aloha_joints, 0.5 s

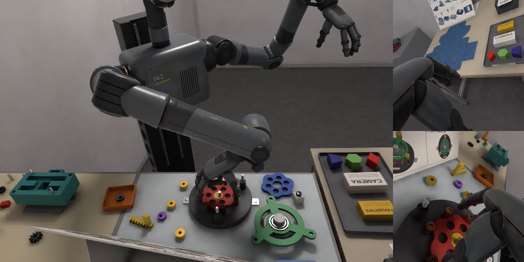R joints 107 36 -113 82 -65 99 -1, 482 -93 50, 5 -3 -100, -56 -83 -1, 60, tips 20 -2 125, 29 108 122, 6 40 64, -18 104 122. L joints -1 63 56 123 80 -113 11, 371 504 280, 0 0 -100, -100 0 0, 96, tips 17 13 122, 29 -106 123, 6 -107 125, -18 -107 121. Torso joints 589. Base. Camera 935 -372 663, -72 37 -58, 53 84 -12
[-0.021, 1.107, 0.979, 2.152, 1.398, -1.975, 0.195, 1.00, 0.017, 0.013, 0.122, 0.029, -0.106, 0.123, 0.006, -0.107, 0.125, -0.018, -0.107, 0.121, 1.863, 0.631, -1.964, 1.425, -1.134, 1.721, -0.010, 0.63, 0.020, -0.002, 0.125, 0.029, 0.108, 0.122, 0.006, 0.040, 0.064, -0.018, 0.104, 0.122, 0.589, 0.000, 0.000, 0.000]

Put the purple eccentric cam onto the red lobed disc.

[-0.016, 1.114, 0.980, 2.148, 1.402, -1.977, 0.198, 1.00, 0.017, 0.013, 0.122, 0.029, -0.106, 0.123, 0.006, -0.107, 0.125, -0.018, -0.107, 0.121, 1.955, 0.676, -1.956, 1.447, -1.082, 1.790, -0.036, 0.69, 0.017, -0.008, 0.124, 0.029, 0.109, 0.122, 0.006, 0.040, 0.065, -0.018, 0.104, 0.121, 0.587, 0.000, 0.000, 0.000]
